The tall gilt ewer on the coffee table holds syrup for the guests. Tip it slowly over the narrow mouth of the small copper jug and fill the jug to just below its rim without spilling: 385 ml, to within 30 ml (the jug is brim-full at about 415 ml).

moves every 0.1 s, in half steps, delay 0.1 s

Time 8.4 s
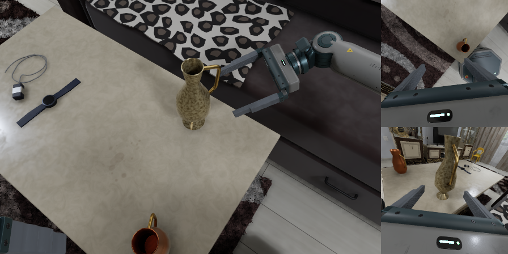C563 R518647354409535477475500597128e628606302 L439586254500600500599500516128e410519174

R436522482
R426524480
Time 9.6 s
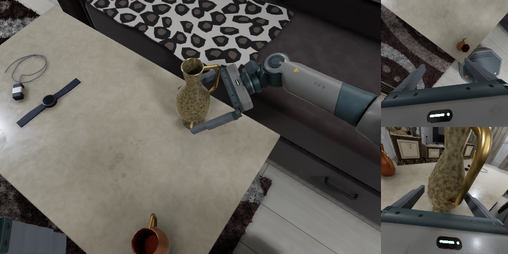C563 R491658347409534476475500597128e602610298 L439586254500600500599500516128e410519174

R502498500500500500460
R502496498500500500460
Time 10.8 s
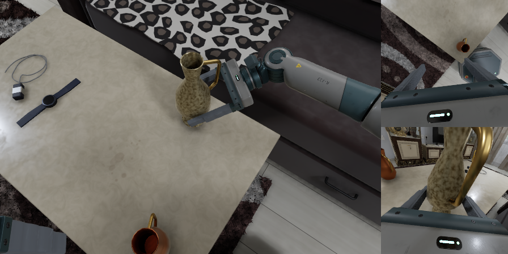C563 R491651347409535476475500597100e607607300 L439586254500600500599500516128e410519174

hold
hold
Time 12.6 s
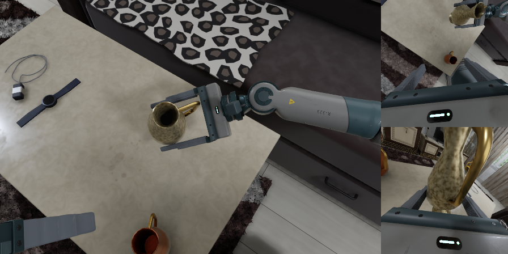C563 R473646326406532490478461589100e614611299 L447594262524594524595472515128e400558172

R457498440532498509500e478510492 L528524522521498478500e522686547
R452502431536500510500e473506495 L528524520521498478500
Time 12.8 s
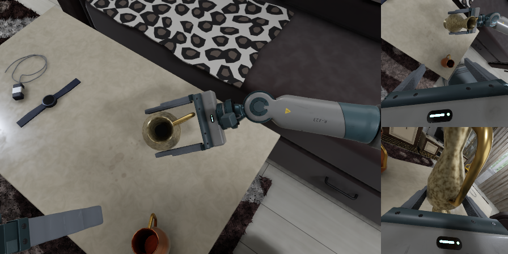C563 R469647321405530493478452585100e612612298 L450597265530590531593464513128e401585180

R451504429539500512500e469502495 L525520518519498481500
R456504432539500512500 L519516515516498485500
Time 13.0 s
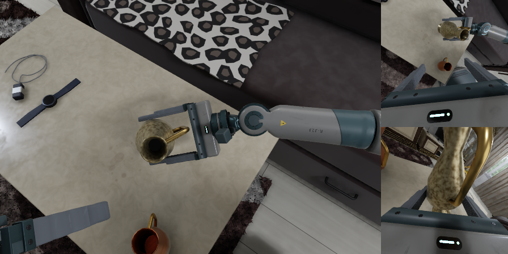C563 R465648316404528496480443579100e610612298 L452599266536586536590458512128e403596181

R461506438540500511500 L514508510512498490500
R468506445538500510500 L509504507
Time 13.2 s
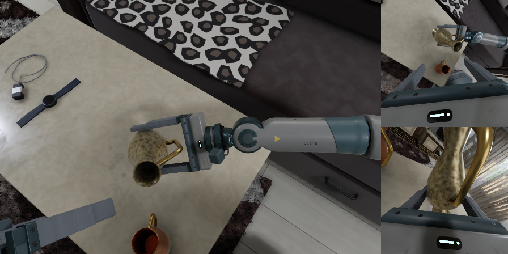C563 R461649310403525499482433572100e607611298 L454600268539583540588453510128e405601181

R475506451534498508500 L506500501
R483504460528498507500
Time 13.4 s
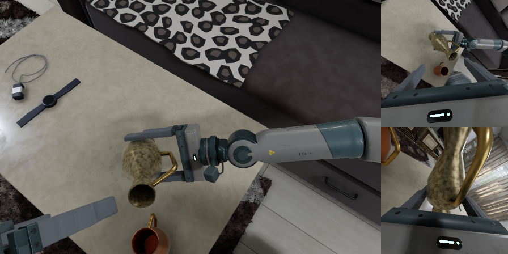C563 R458650307403523501484426566100e605610299 L454601268540581542587452510128e406603181

R489502469523500506500
R492500477517500505500
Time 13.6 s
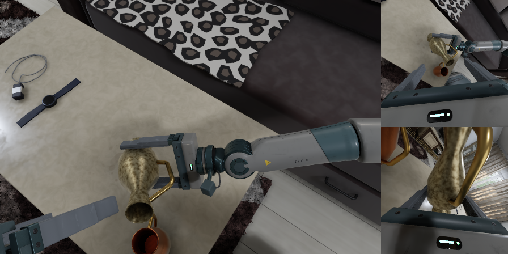C563 R456651303402520503485419557100e602608299 L454601268540581542587452509128e406603181

R496498487511500504500
R499496492506500501500
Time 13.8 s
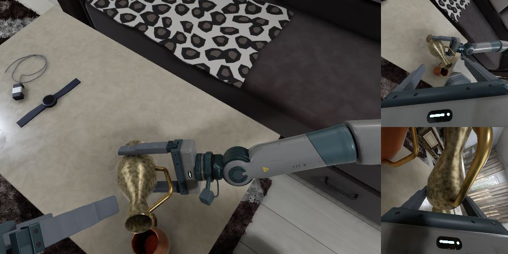C563 R455651301402518504487417554100e601607299 L454601268540581542587452509128e406603181

R501494494
hold
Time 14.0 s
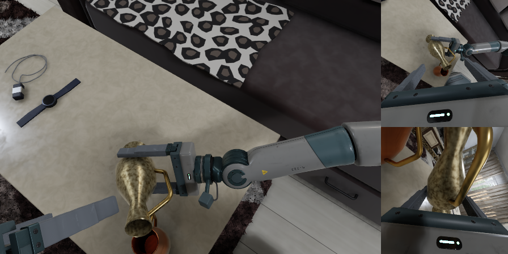C563 R455652301402518505487415551100e600607299 L454601268540581542587452509128e406603181

hold
hold
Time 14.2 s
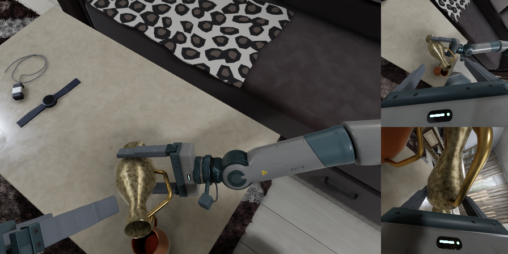C563 R455652301402518505487415551100e600606299 L454601268540581542587452509128e406603181

R504492499498500500500
hold
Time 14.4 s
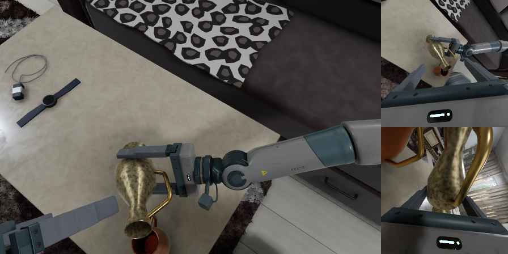C563 R455652300402518505487415551100e600606299 L454601268540581542587452509128e406603181

hold
R502494498 L504496497
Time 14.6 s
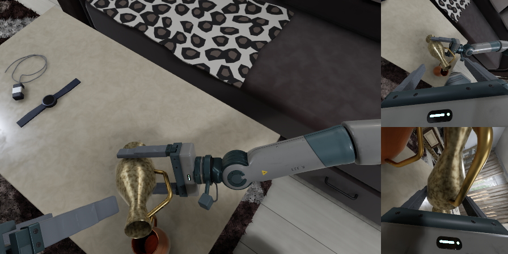C563 R455652301402518505487415551100e600606299 L454601268540581542587452509128e406603181

L505494495
hold
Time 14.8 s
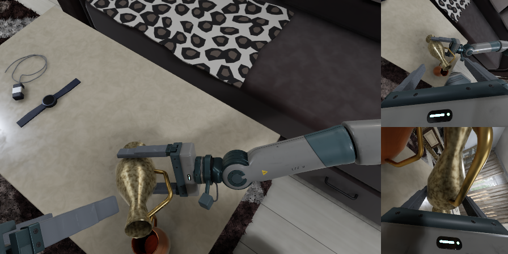C563 R455652301402518505487415551100e600607299 L454601268540581542587452509128e406603181

hold
R502492498498500500500
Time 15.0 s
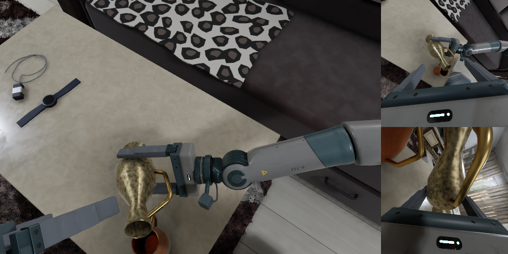C563 R455652301402518505487415551100e600607299 L454601268540581542587452509128e406603181

hold
hold
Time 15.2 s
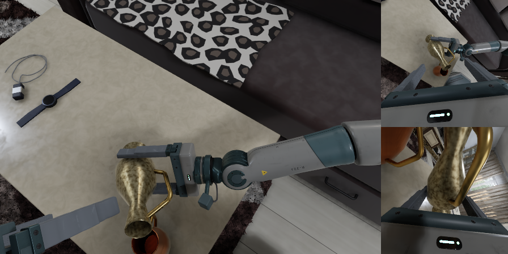C563 R455652301402518505487415551100e600607299 L455601268540581542587452509128e406603181

R504490499500500502500
R502490500502500502500
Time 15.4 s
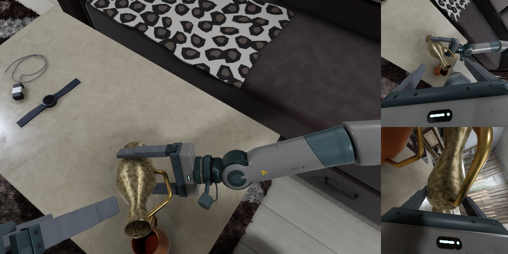C563 R455652301402518505487415551100e600607299 L455601268540581542587452509128e406603181

R502488500504500501500
R502486502507500503500
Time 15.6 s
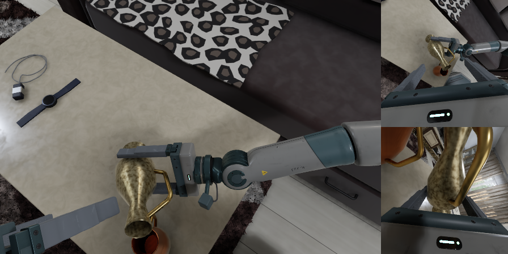C563 R455652301402518505487415551100e600607298 L455601268540581542587452509128e406603181

R502484502509500503500
R502484502511500502500
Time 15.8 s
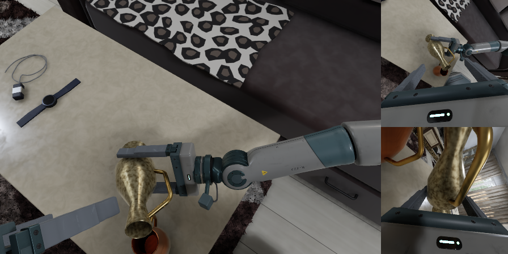C563 R455651301402517505488414549100e600607299 L455601268540581542587452509128e406603181

R500482502511500502500
R500480500511500502500
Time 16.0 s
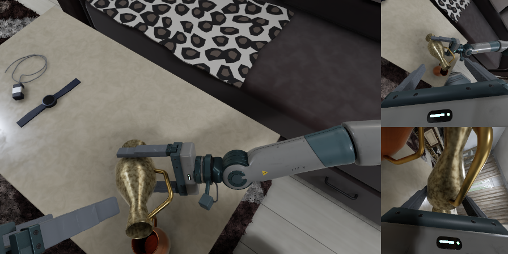C563 R455651301401516506488412546100e600607299 L455601268540581542587452509128e406603181

R500480502511500504500
R502478502511500504500
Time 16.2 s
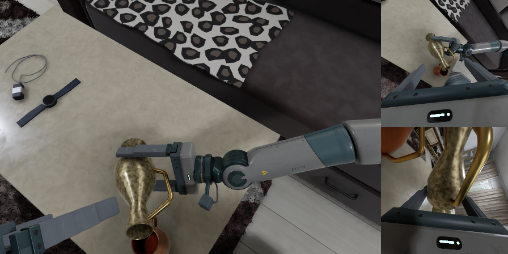C563 R455649302401515506489410543100e600605299 L455601268540581542587452509128e406603181

R502478502509500505500
R502478502509500503500
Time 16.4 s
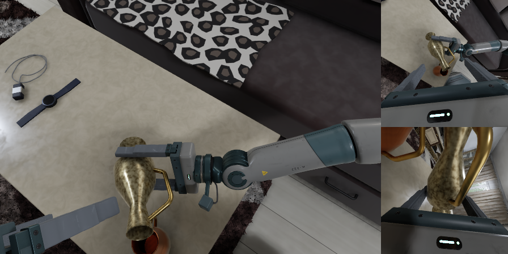C563 R455648302401514507490409539100e600605299 L455601268540581542587452509128e406603181

R502480500509500503500
R502480500509500503500
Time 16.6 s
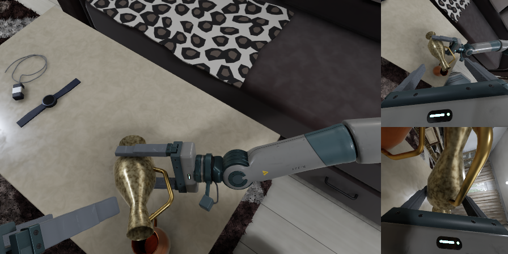C563 R455647302401513507491407537100e600605300 L455601268540581542587452509128e406603181

R502482500
R502484500504500501500
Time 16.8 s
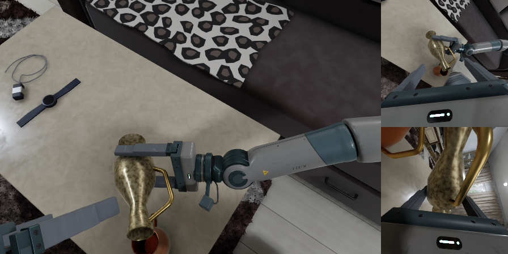C563 R455646302401512508491406534100e600604300 L455601268540581542587452509128e406603181

R502484500504500501500
R502486500504500501500
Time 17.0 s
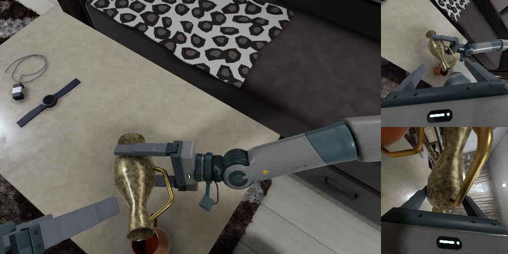C563 R455645303401512508492406533100e600604300 L455601268540581542587452509128e406603181

R500486500504500501500
R502486500
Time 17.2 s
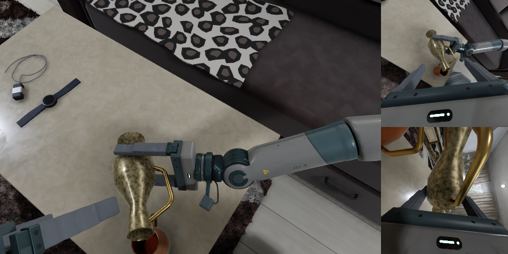C563 R455645303401511508492405531100e600603300 L455601268540581542587452509128e406603181

R502486500502500502500
R502486498502500502500
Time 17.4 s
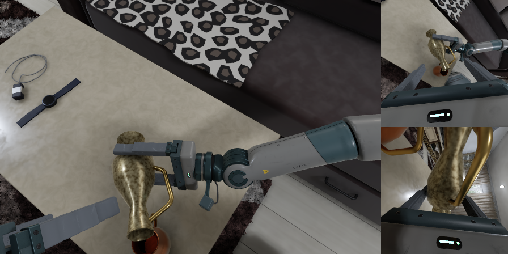C563 R455644303401511508492405530100e600603300 L455601268540581542587452509128e406603181

hold
R502488498502500502500
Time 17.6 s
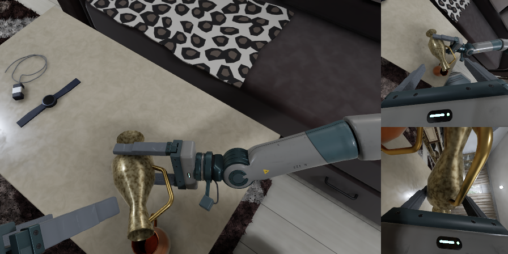C563 R455644303401510508493405529100e600603300 L455601268540581542587452509128e406603181

R502488500
R502488500502500502500
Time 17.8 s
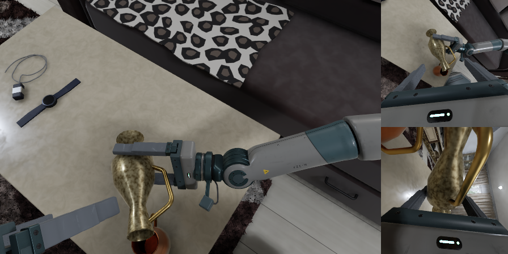C563 R454644303401510508493404528100e600603300 L455601268540581542587452509128e406603181

R502488502
R502488502
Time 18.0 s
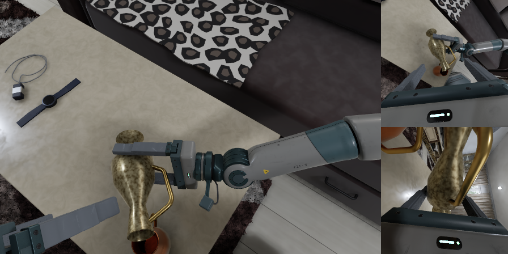C563 R454643303401510508493404528100e600603300 L455601268540581542587452509128e406603181

R502488500502500500500
R502486500
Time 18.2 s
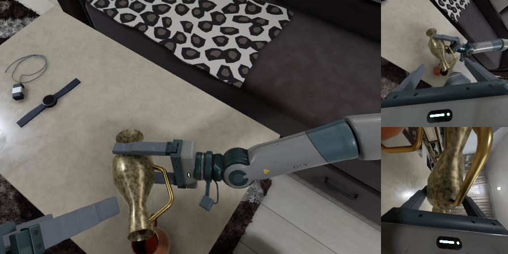C563 R454643303401509508493404527100e600602300 L455601268540581542587452509128e406603181

R502488500502500502500
R502488500
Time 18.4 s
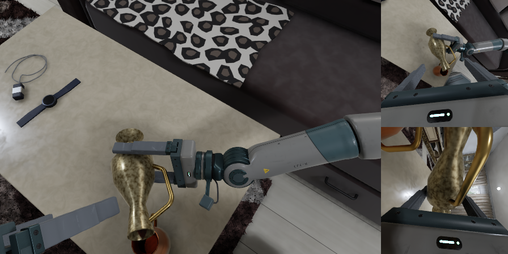C563 R455643303401509508493404526100e600602301 L455601268540581542587452509128e406603181

R502488500500500502500
R502488500502500502500
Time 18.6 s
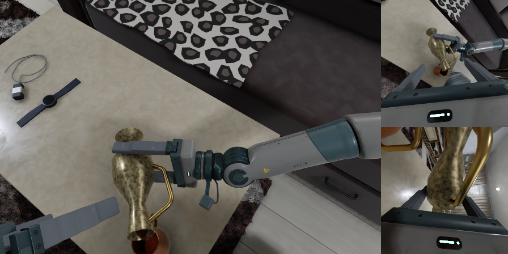C563 R454642303401509508494403525100e600602300 L455601268540581542587452509128e406603181

R502488500
R502488500
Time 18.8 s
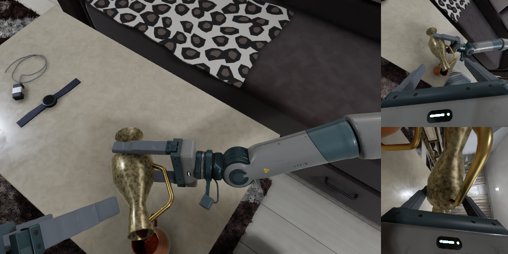C563 R454642304401508508494403524100e600602300 L455601268540581542587452509128e406603181

R502488500500500500500
R502488500502500500500
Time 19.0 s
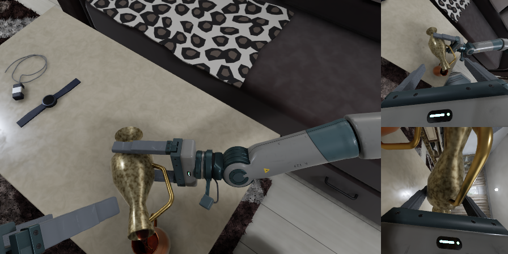C563 R454641304401508508494403524100e600602301 L455601268540581542587452509128e406603181

R502488500502500502500
R502488498
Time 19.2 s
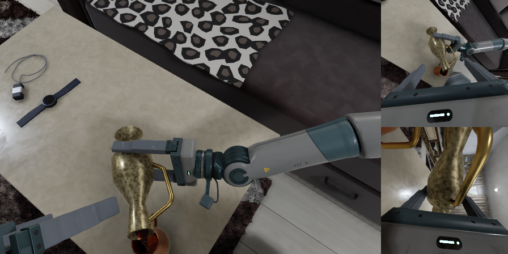C563 R454641304401508509494403523100e600601301 L455601268540581542587452509128e406603181

R502488500500500502500
R502488500
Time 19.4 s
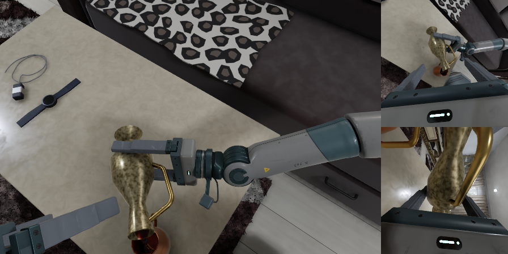C563 R454641304401508509495403522100e600602301 L455601268540581542587452509128e406603181

R502488500502500500500
R502488500
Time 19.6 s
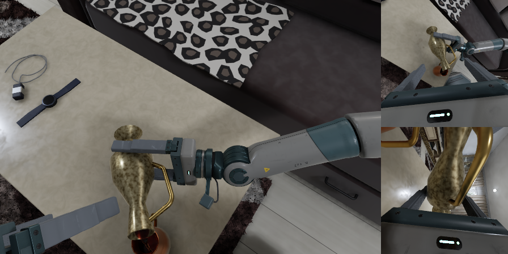C563 R454640304401507509495403522100e600602301 L455601268540581542587452509128e406603181

R502488498502500502500
R502488498
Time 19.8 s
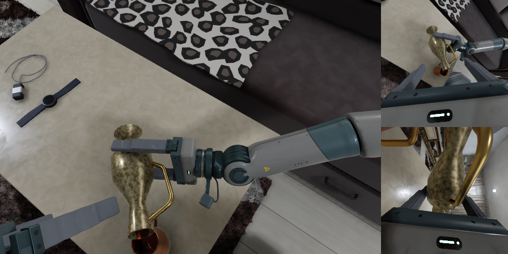C563 R454640304401507509495402521100e600601301 L455601268540581542587452509128e406603181

R502488500502500502500
R502488500
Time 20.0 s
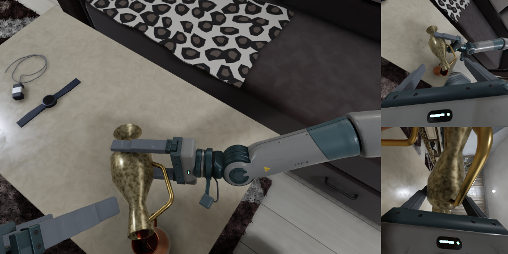C563 R454639304401507509495402520100e600601301 L455601268540581542587452509128e406603181

R502488500
R502488500500500502500
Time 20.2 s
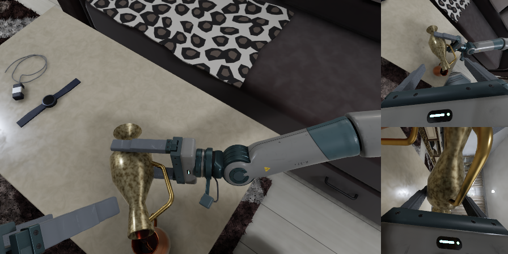C563 R454639304401506509495402519100e600601301 L455601268540581542587452509128e406603181

R502488500502500502500
R502488500
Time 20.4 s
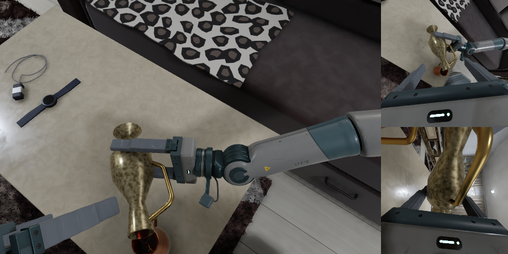C563 R454639304401506509495402518100e600601301 L455601268540581542587452509128e406603181

R502488500
R502488498502500500500
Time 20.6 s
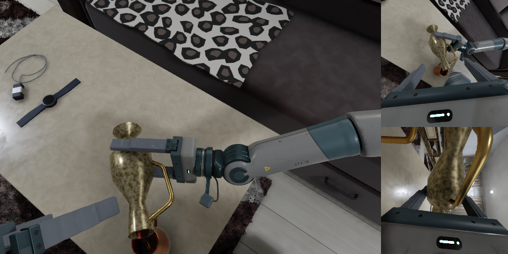C563 R454638305401506509496402517100e600601301 L455601268540581542587452509128e406603181

R502488498
R502488498502500502500
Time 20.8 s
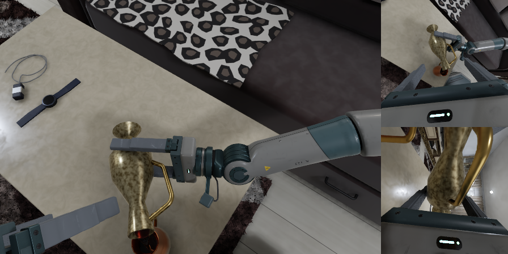C563 R454638305401506509496401516100e600600301 L455601268540581542587452509128e406603181

R502488500
R502488500502500502500
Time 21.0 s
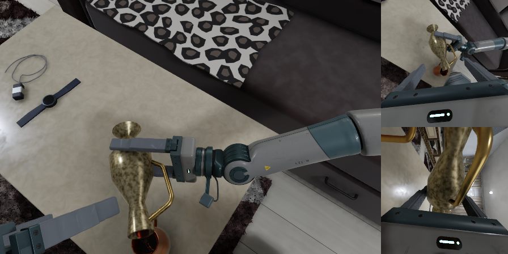C563 R454637305401505509496401515100e600600301 L455601268540581542587452509128e406603181

R502488500
R502488500
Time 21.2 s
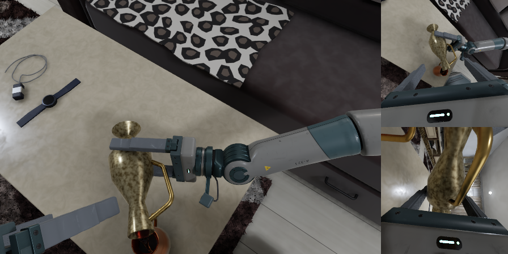C563 R454637305401505509496401515100e600600301 L455601268540581542587452509128e406603181

R502488498500500502500
R502488498502500502500
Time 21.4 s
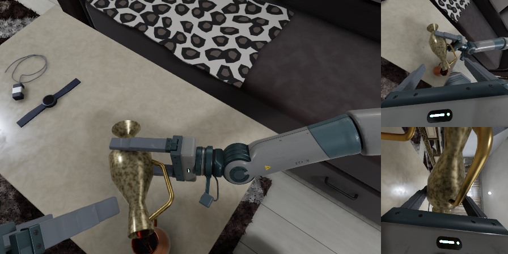C563 R454637305401505509496401514100e600600301 L455601268540581542587452509128e406603181

R502488498
R502488500
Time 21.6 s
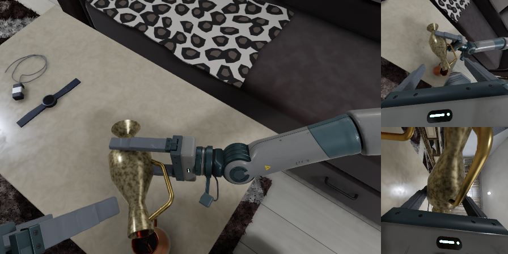C563 R454636305400504509497401513100e600600301 L455601268540581542587452509128e406603181

R502488500502500500500e494490503
R502488500e494490503
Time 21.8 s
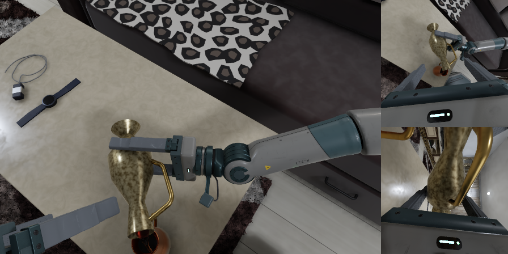C563 R454636305400504509497401513100e600599301 L455601268540581542587452509128e406603181

R502488498502500502500e494494501
R502488498
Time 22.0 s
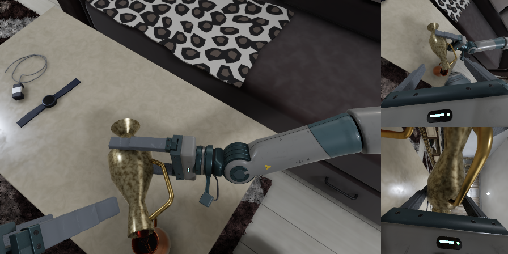C563 R454635305401504509497401512100e600599302 L455601268540581542587452509128e405603181

R502488498502500502500
hold
